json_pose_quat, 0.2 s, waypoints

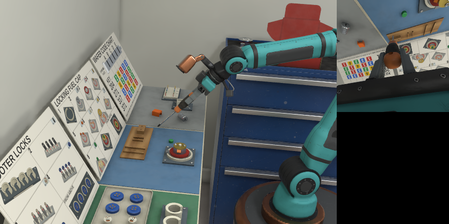R 534 -66 968, 61 -22 -76, 34 94 0, 31. Camera 905 1481 1627, -17 -90 -41, -99 16 5
{"arm": {"position": [0.534, -0.066, 0.968], "rotation": [0.340, 0.164, 0.924, -0.061], "gripper": 0.031}}

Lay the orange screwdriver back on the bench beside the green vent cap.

{"arm": {"position": [0.530, -0.087, 0.941], "rotation": [0.368, 0.131, 0.919, -0.052], "gripper": 0.022}}
